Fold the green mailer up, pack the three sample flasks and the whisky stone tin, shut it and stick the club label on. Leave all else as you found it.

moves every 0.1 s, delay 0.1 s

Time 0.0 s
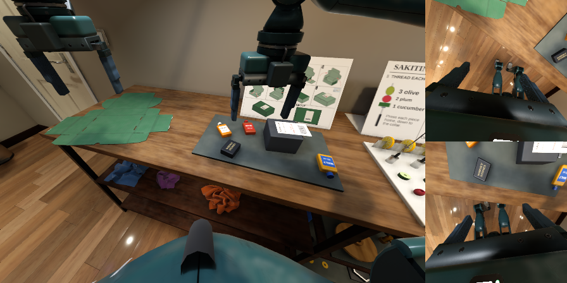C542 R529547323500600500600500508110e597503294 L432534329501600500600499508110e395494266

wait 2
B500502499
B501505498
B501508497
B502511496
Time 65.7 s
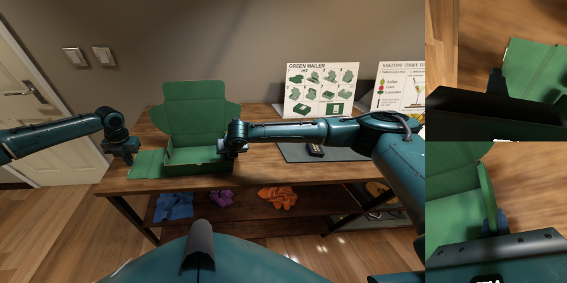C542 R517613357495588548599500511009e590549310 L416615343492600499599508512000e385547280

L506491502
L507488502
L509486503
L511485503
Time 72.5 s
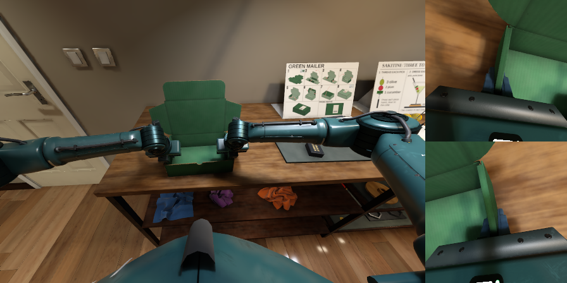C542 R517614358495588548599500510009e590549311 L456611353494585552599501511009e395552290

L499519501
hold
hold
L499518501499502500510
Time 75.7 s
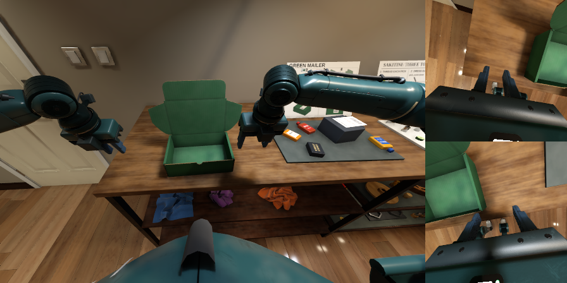C542 R533581335498597526600500509070e606532299 L423581328497596530600500509030e372537258

L492499495
hold
hold
hold
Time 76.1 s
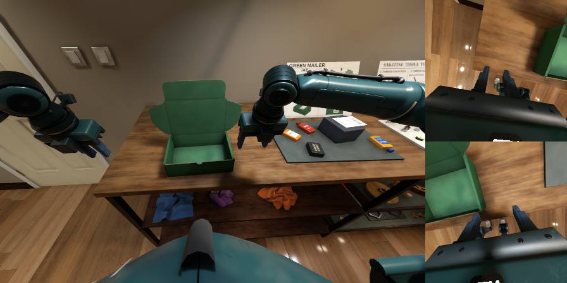C542 R533581335498597526600500509070e606532299 L416580323498596526600499509030e370538252

hold
R500500499
R500499498 L500500500
hold
hold
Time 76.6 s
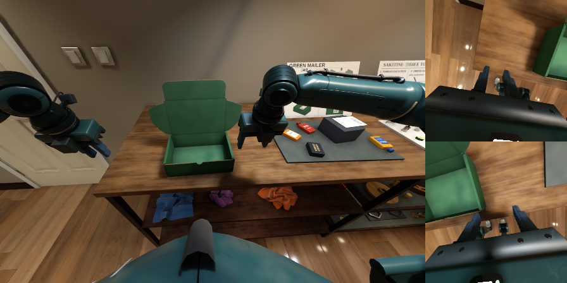C542 R533581334498597526600500509070e606532299 L417580323498597526600500509030e370538253

R501500500
R501498500e501495499 L500498500e500497500
R500491500e501489499 L500491500e500490500
R500483500e500484500 L500483499e500484501
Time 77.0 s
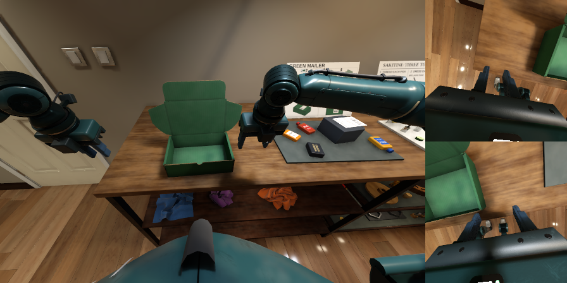C542 R533581334498597526600500509070e606532299 L416580323498597526600500509030e370538252

R500477500e500479500 L500477499e500480501
R500475500e500476500 L500475500e500477501
R500477500e500477500 L500477500e500477501
R500477500e500478500 L500477500e500477501
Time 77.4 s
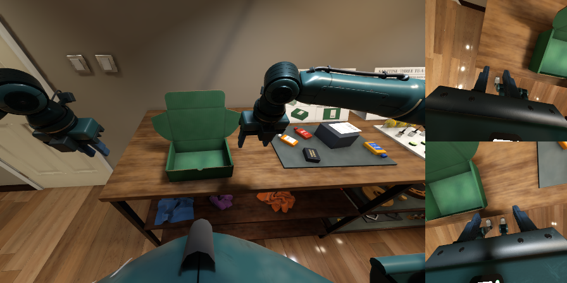C542 R533579334498597526600500509070e606532299 L416579323498597526600500509030e370539253

R500480500e500479500 L500479500e500478501
R500486500e500481500 L500485500e500480500
R500494500
hold
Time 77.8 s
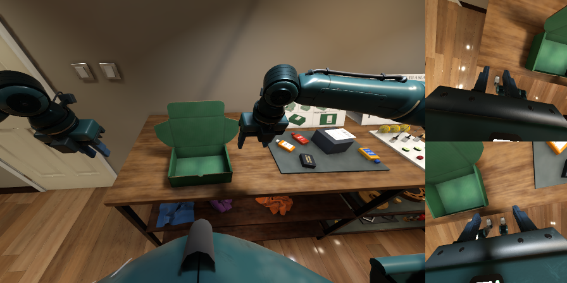C542 R533581334498597526600500509070e606532299 L417580323498597526600500509030e370538253

hold
hold
hold
hold
B502497502
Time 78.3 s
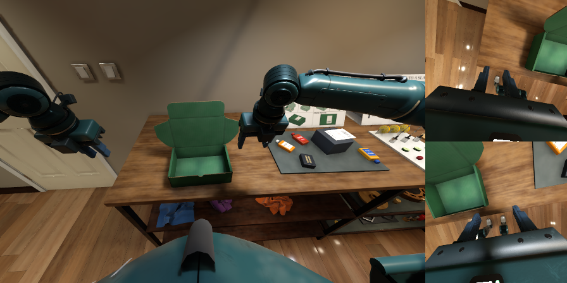C542 R533581334498597526600500509070e606531299 L416580323498597526600500509030e370538252

B505491506
B508483511
B510477514
B513473517
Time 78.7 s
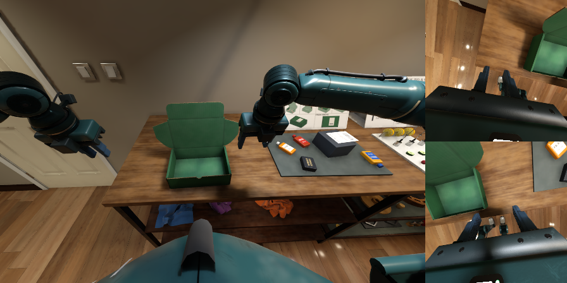C542 R533581334498597526600500509070e606531298 L417580323498597526600499509030e369538252

B515470520
B516467521
B517466522
B517467522
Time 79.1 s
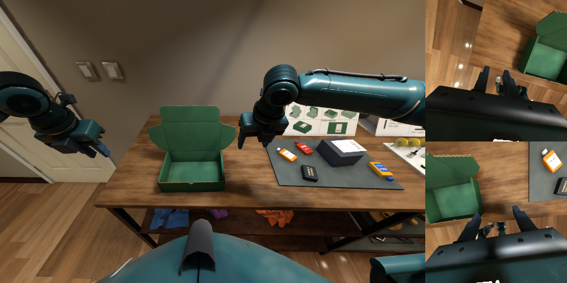C542 R533581334498597526600500509070e605531297 L417580323498597526600499509030e369538252

B515469520
B513473518
B512477515
B509482512
